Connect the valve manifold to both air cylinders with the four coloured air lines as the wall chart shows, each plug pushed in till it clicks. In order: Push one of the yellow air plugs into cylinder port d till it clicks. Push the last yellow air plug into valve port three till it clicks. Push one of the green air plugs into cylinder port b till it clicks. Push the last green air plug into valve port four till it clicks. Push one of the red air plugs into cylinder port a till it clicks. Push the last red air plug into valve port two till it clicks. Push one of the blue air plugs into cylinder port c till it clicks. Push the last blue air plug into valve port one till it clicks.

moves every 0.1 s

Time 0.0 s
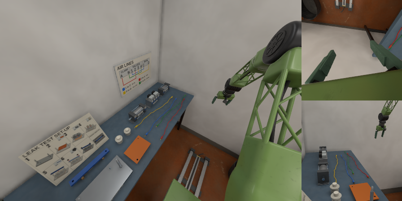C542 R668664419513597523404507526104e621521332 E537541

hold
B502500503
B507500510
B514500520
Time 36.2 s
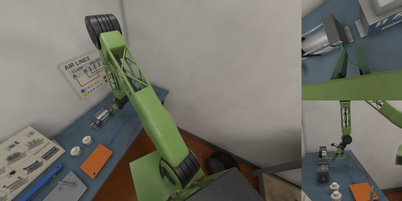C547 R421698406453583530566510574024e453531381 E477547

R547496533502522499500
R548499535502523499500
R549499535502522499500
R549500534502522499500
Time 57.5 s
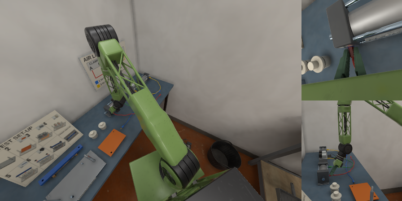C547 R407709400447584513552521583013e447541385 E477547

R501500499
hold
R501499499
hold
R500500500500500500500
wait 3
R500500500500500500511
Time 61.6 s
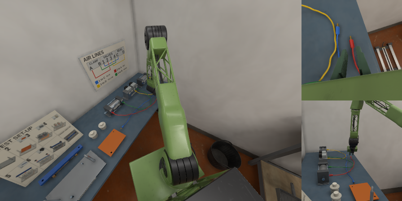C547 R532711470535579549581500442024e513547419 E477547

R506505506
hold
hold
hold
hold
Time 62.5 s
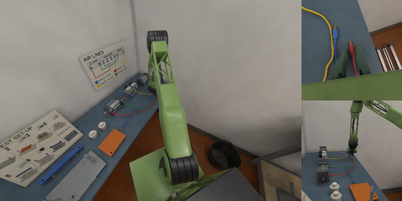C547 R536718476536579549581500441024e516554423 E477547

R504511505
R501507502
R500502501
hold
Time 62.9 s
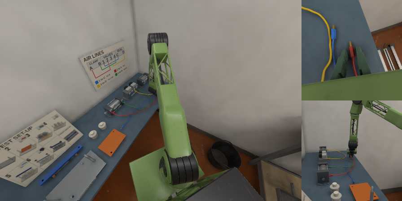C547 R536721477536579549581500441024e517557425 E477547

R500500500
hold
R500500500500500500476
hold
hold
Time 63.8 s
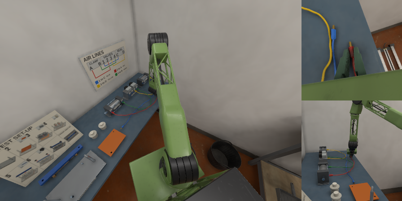C547 R536721477536579549581500441013e517557425 E477547

R496489502500495500500
R491477504500490500500
R484465505499483500500
R477458506500478500500
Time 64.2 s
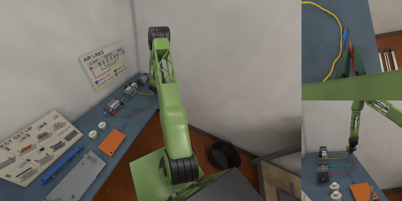C547 R531709478526579555591499458013e518548420 E477547

R471461504500475501500
R465468502500474501500
R459476501500474500500
R455481499500473500500
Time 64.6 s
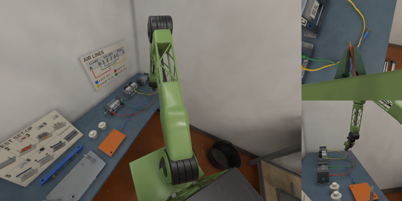C547 R515696479503579561600499495013e518535412 E477547

R454487496500473501500
R454490494500474501500
R454494493499474501500
R454497491499473501500
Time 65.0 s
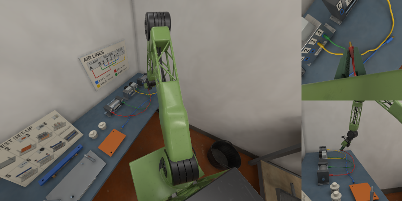C547 R495692477480580557594499534013e514531408 E477547

R455502488500473501500
R456507486500473501500
R457512485500474500500
R459515483500474500500
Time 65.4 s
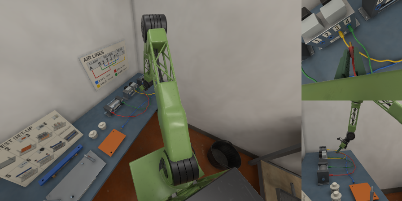C547 R476695471460580545573499568013e509534409 E477547

R461520482499477501500
R467524484499481501500
R474525489500486501500
R479523495500492501500
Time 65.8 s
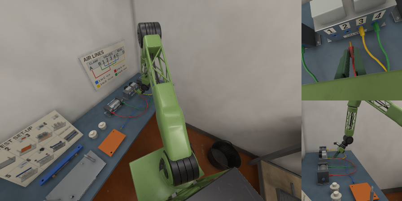C547 R463705465449579533554500584013e503542414 E477547

R484516501500496500500
R488508506500499500500
R494503505
hold
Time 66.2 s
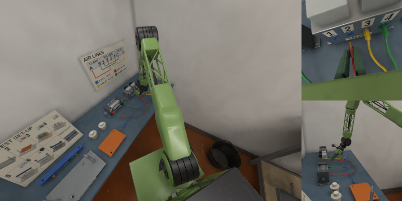C547 R459709467448579532552500585013e500547416 E477547

hold
hold
R498500505
R495501509500499499500
R493501509
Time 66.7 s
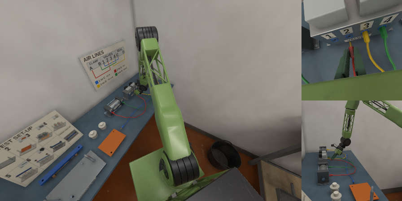C547 R458709469448580532552500585013e499548416 E477547

R491500506
R491499505
R491500506
R491500506
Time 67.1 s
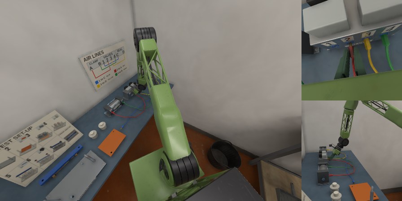C547 R454709471449580531551499586013e497549416 E477547

R491500506
R491500506
R491500506
R492500506
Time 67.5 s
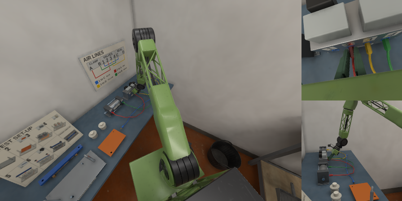C547 R451709473449580531552500586013e494549416 E477547

hold
R499500502
R502500500
R502500499
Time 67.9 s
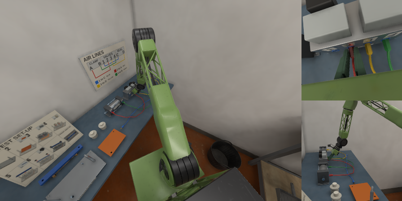C547 R452709473449580532552499586013e495549416 E477547

hold
hold
R500500500
hold
hold
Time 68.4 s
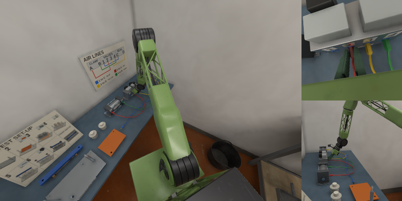C547 R451709473448580532552499586013e495549416 E477547

hold
R500500500
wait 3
R500500500500500500511
hold
hold
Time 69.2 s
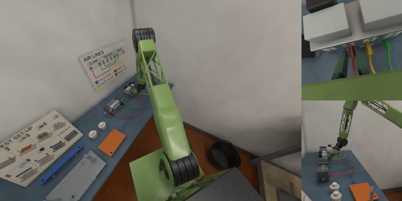C547 R451709473448580532552499586024e495549416 E477547

hold
R501497500
R505487498
R511478497500503500500
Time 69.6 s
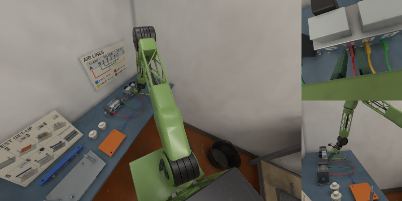C547 R453705472449580532552499585024e496547415 E477547

R520476500500511500500
R527480503499519500500
R530488506500522500500
R530495508500523500500
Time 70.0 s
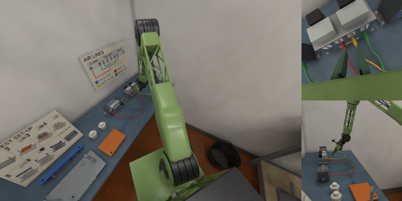C547 R465698474459580545574500568024e500538410 E477547

R529500509500524500500
R530500508500525500500
R532500509500526499500
R534501509500526499500
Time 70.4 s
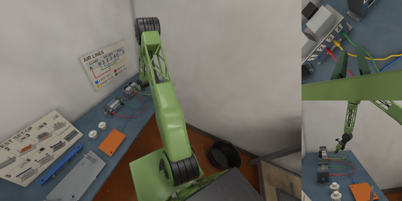C547 R478698478478580556593500536024e501537409 E477547

R535502509500526499500
R535503509500526499500
R535504509501527500500
R536505509501527500500
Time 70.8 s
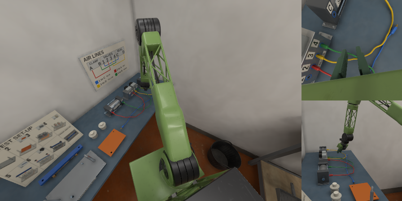C547 R494699481501579561600501497024e502537410 E477547

R538505509500526499500
R538506509500526499500
R538507509500527499500
R539509509500527499500
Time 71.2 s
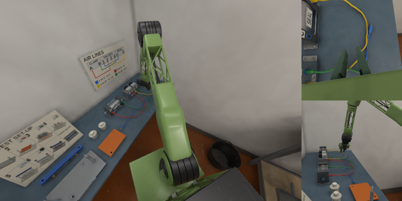C547 R511701485525580555591500458024e503541413 E477547

R540514509500525499500
R540518508500524499500
R536519509500520500500
R531518510500514500500
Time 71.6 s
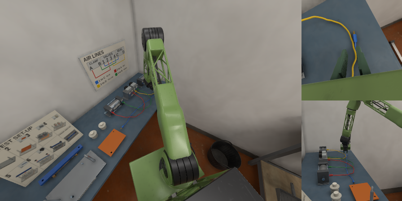C547 R527709488541580544573500432024e508549419 E477547

R523514510500508499500
R514510508
R507504505
hold
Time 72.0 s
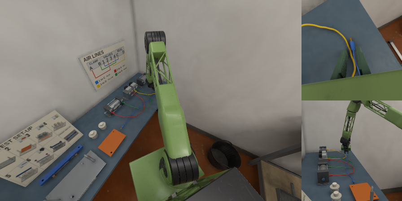C547 R533712491544580542570500428024e512554423 E477547

hold
hold
hold
R508500507
R516500516
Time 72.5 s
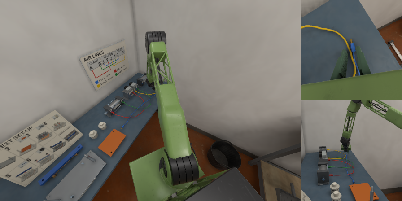C547 R535712494544579542570499428024e513555423 E477547

R523500522
R523502522501500500500
R516509515
R507517507
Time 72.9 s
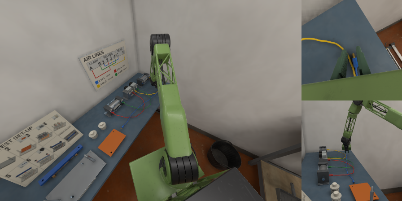C547 R543715501544579542570500428024e520559426 E477547

R501517503
R500515500
R498510497
R494505494
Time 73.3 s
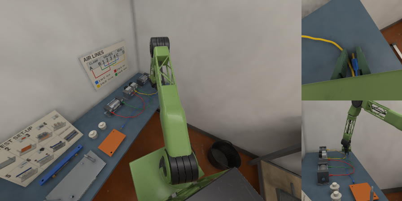C547 R543720501544579543570500428024e520564429 E477547

R491504491
R489504489
R488504488
R489504488
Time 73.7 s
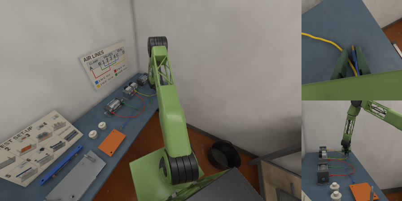C547 R538720497544579544569501428024e517563428 E477547

R493504492
hold
hold
R498505496498499501500
